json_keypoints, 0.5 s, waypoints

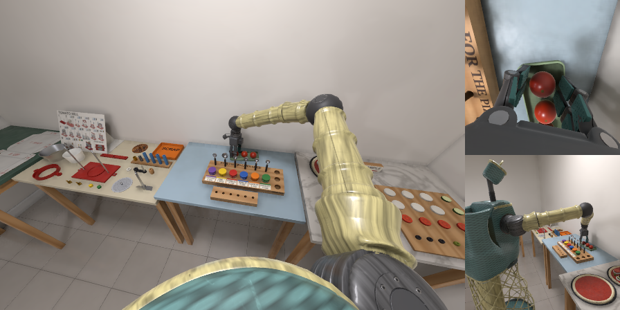R 871 -389 40, 0 0 -100, 65 -76 0, 57. Base. Head -24 41. Camera 128 -36 741, 69 -31 -66, -41 -91 0
{"arm": {"points": [870.6, -388.9, 160.1, 845.9, -359.7, 40.0, 895.5, -418.5, 40.1]}, "base": [0.0, 0.0, 0.000], "head": [-0.420, 0.720]}

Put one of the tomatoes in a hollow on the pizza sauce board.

{"arm": {"points": [870.0, -387.8, 160.2, 849.8, -364.1, 40.1, 890.8, -411.8, 40.2]}, "base": [-0.1, 0.0, 0.000]}
